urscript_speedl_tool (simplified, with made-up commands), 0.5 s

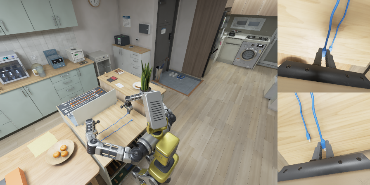R -126 1071 1038, 0 100 0, -71 0 70, 13. L -442 1070 715, -1 100 0, 71 1 -70, 13. Base. Camera 1151, 0 60 80, 100 0 0

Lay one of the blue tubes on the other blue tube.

right: speedl(in_tool([0.032, -0.051, -0.007, -0.01, 0.00, 0.11]), a=5)
right: rq_move(255)
left: speedl(in_tool([-0.031, -0.001, -0.007, -0.01, 0.00, 0.10]), a=5)
left: rq_move(255)
set_base([0.000, 0.000, 0.000])
